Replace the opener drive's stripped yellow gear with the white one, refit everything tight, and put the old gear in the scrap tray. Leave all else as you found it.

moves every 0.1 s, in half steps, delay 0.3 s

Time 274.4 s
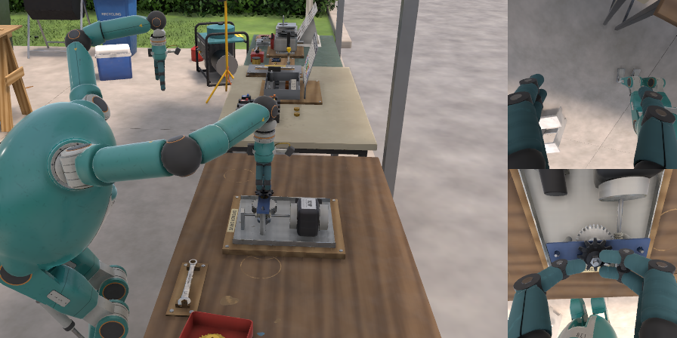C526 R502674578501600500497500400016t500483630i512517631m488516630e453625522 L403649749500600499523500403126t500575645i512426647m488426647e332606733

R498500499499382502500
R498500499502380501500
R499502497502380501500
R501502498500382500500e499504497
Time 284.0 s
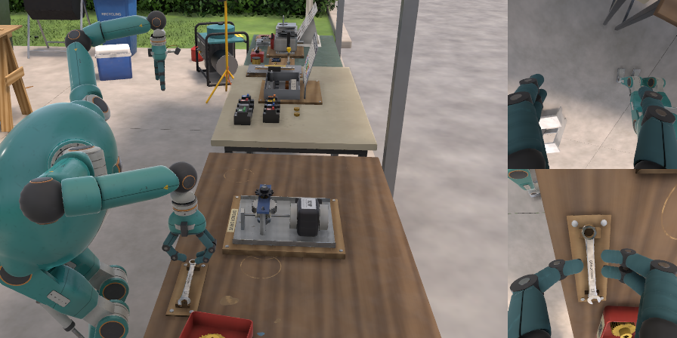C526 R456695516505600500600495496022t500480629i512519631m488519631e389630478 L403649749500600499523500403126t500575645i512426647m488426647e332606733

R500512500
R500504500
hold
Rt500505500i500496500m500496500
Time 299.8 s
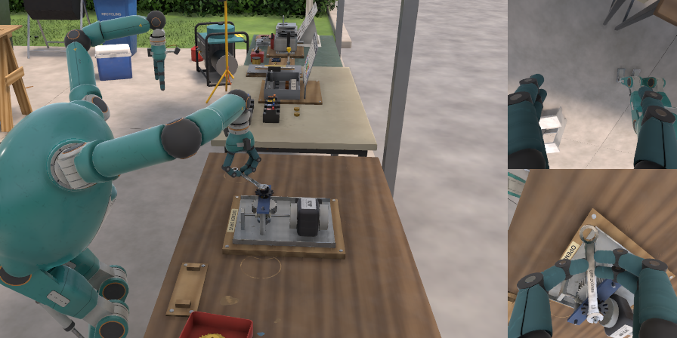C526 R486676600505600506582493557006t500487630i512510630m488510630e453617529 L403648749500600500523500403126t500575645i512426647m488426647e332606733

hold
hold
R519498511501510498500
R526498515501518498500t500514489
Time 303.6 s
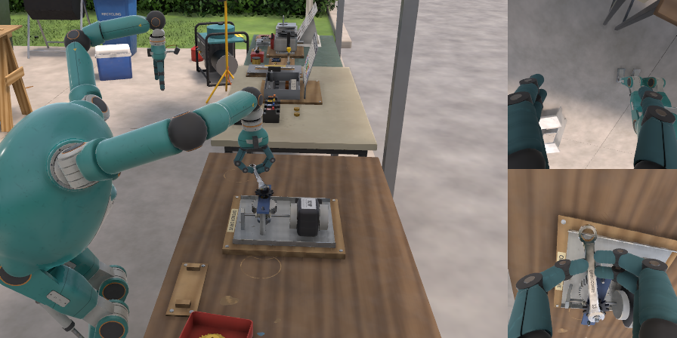C526 R496675605508600503598492519006t500487630i512510630m488510631e456616538 L403648749500600499523500403126t500575645i512426647m488426647e332606733

hold
hold
R525500503503510499500
R530500503503516499500t500518485
R530498503
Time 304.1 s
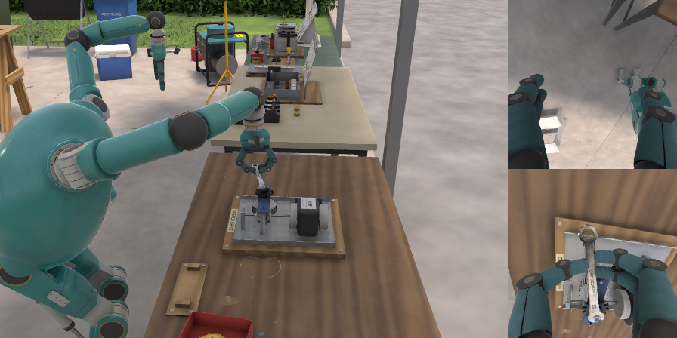C526 R497676605508600502599492514006t500487630i512510630m488510631e456617539 L403649749500600499523500403126t500575645i512426647m488426647e332606733

Rt500519485
hold
hold
R523500502m500497498
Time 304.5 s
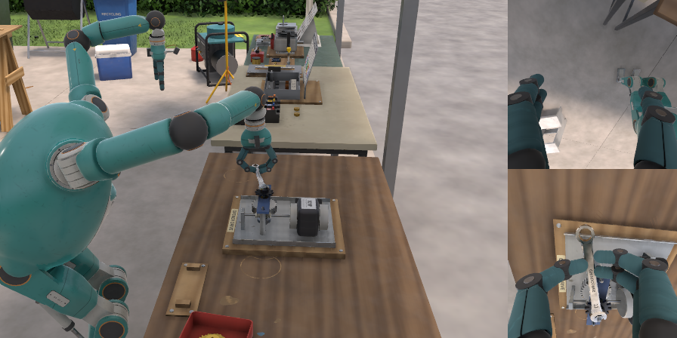C526 R498675605507600502599493508007t500486630i512510630m488509631e456617540 L403648749500600500523500403126t500575645i512426647m488426647e332606733

R521500503502500496500
R519500502501498498500t500519486
R516500503m500497498
R514500502500500500500
R513500501501498503500m500497498
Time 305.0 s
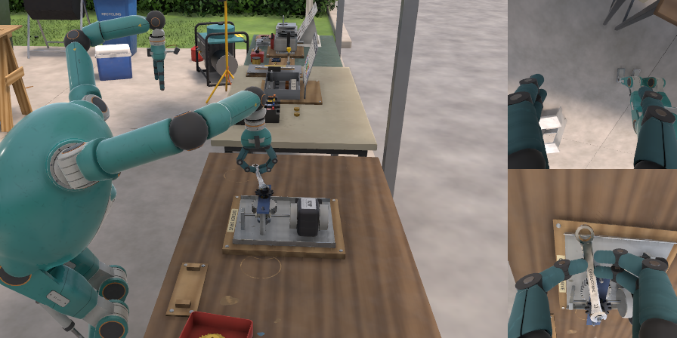C526 R498675605507600502599493509007t500486630i512510630m488509631e456617540 L403648749500600499523500403126t500575645i512426647m488426647e332606733

R512500503501498503500
R510500502499498502500m500496498
R508500502499498502500
R508500502501498503500t500517487m500495498
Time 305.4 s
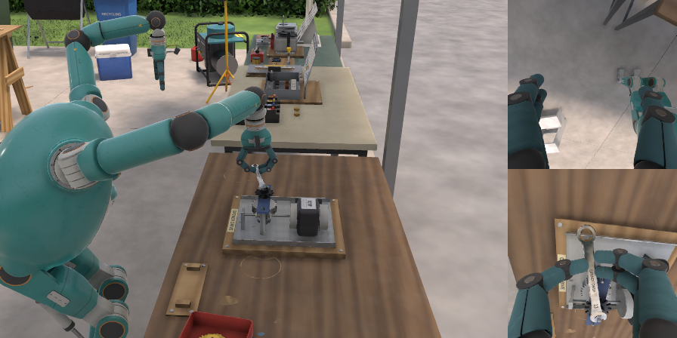C526 R498676605506600502599494510006t500487630i512510630m488510631e456617540 L403649749500600499523500403126t500575645i512426647m488426647e332606733

R506500501502498501500m500494498
R504500502i500499500e497492501
R500500500500496500500t500515487m500493498
R496500500500494500500t500511493i500499500m500497499
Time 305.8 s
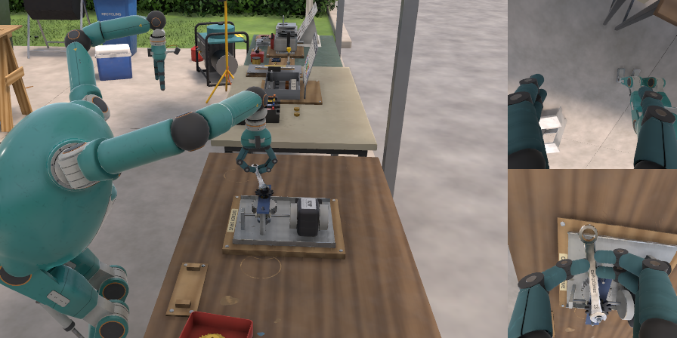C526 R497676605503600502599497512006t500488630i512511630m488512630e456617540 L403649749500600499523500403126t500575645i512426647m488426647e332606733

R494500499t500506497i500497499
R494500499500496500500t500505497
R496500498t500504498i500496498
R498500499
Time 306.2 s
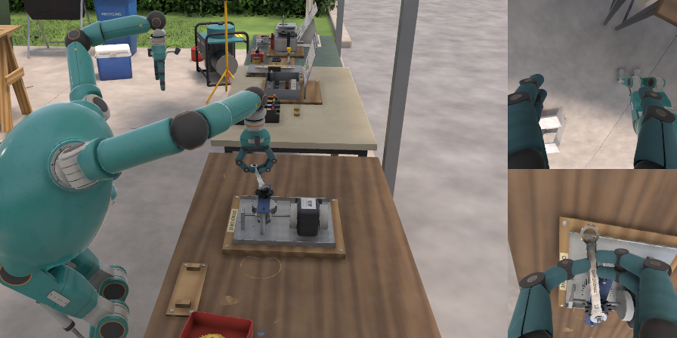C526 R496676605503600502599496515005t500490630i512512631m488513630e456616540 L403649749500600499523500403126t500575645i512426647m488426647e332606733

Rt500504497
hold
hold
R499500502
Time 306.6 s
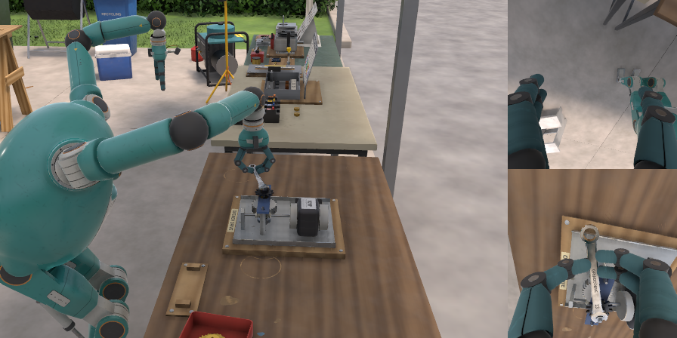C526 R495676605503600502598496517006t500490630i512512631m488513631e456616539 L403649749499600499523500403126t500575645i512426647m488426647e332606733

R498500504501500498500
R497500507
R496500509
R495500511
R495500511
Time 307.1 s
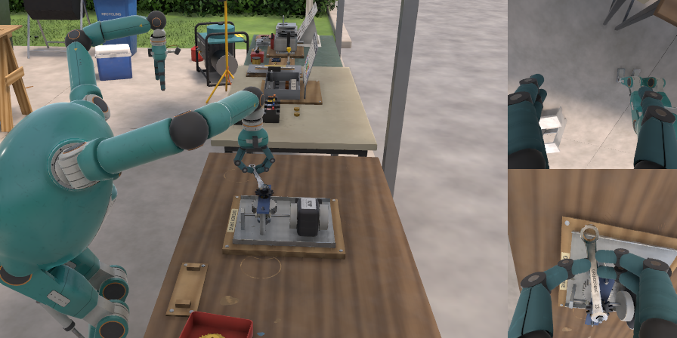C526 R495676605504600502598496517006t500489630i512512631m488513631e456616539 L403649749499600499523500403126t500575645i512426647m488426647e332606733

R493500510501500498500
R493500510
R497500507
hold
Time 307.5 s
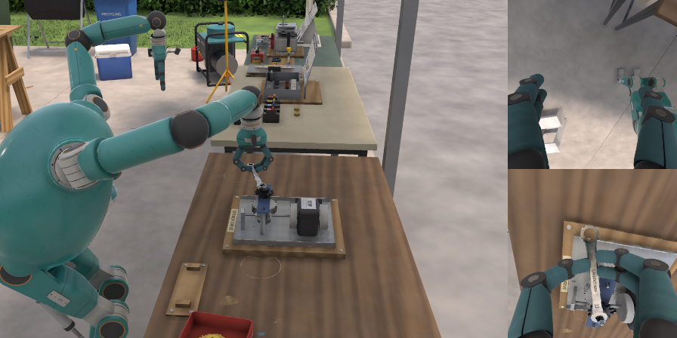C526 R494676608504600502598495517006t500489630i512512631m488513631e456616540 L403649749499600499523500403126t500575645i512426647m488426647e332606733

hold
R497494505
R496486509
R496470509502500501500
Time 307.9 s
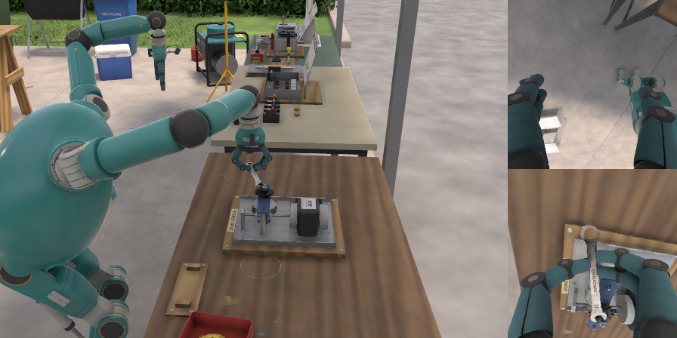C526 R493676609505600502598495517006t500489630i512512631m488513630e456616541 L403649749499600499523500403126t500575645i512426647m488426647e332606733

R498460504t500506496
R498458495
R497466483499502502500
R490480464
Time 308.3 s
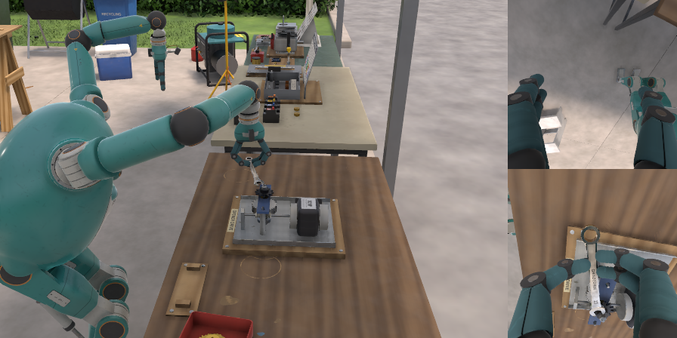C526 R492671610505600503598495517006t500489630i512512631m488512631e456615542 L404649749499600499523500403126t500575645i512426647m488426647e332606733

R486494445500504500500e482492449
R481498423500506500500e474496428
R475498407499506502500e467500416
R473500401499506502500
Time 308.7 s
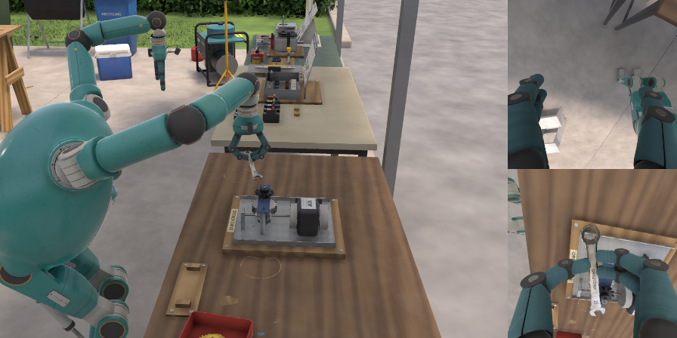C526 R491665605504600503599496516006t500489630i512512631m488512631e454612539 L404649749499600499523499403126t500575645i512426647m488426647e332606733

R474500400499506502500
R474500400499506502500
R473500401499508502500
R473500401499508502500
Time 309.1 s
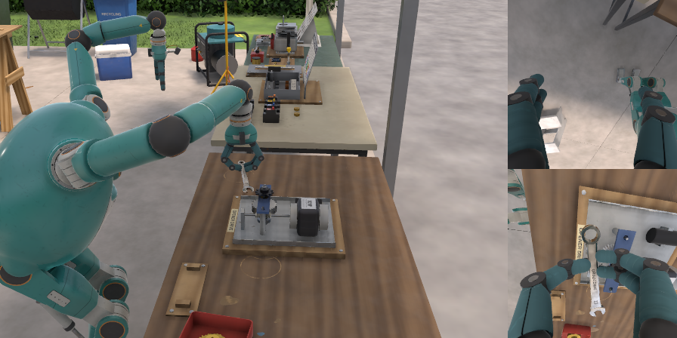C526 R486665585504600503599496511006t500489630i512512631m488513631e447612521 L403649749500600499523499403126t500575645i512426647m488426647e332606733

R474498400499506502500
R474498400499506502500
R473500401500506500500
R473500401498508499500
